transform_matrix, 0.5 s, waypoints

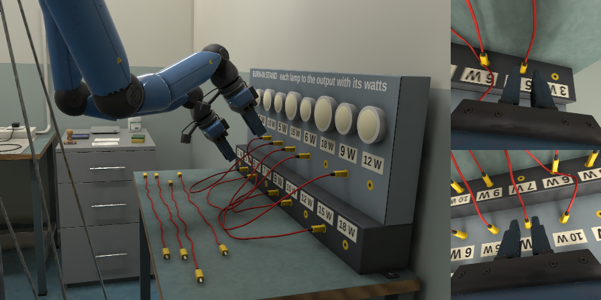R 572 82 188, 57 1 -82, -1 100 0, 21. L 543 246 82, 57 4 -82, -6 100 0, 21. Base. Camera 186 -963 361, 27 94 -20, 96 -27 3
right matrix: -0.823 -0.012 0.569 0.572 -0.008 1.000 0.010 0.082 -0.569 0.004 -0.823 0.188; gripper: 0.021
left matrix: -0.820 -0.064 0.569 0.543 -0.051 0.998 0.040 0.246 -0.570 0.004 -0.822 0.082; gripper: 0.021
base: 0.000 0.000 0.000

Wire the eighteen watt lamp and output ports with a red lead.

right matrix: -0.802 0.231 0.551 0.498 0.191 0.973 -0.129 0.032 -0.566 0.002 -0.824 0.176
left matrix: -0.763 -0.371 0.529 0.482 -0.304 0.929 0.212 0.245 -0.570 0.001 -0.822 0.108
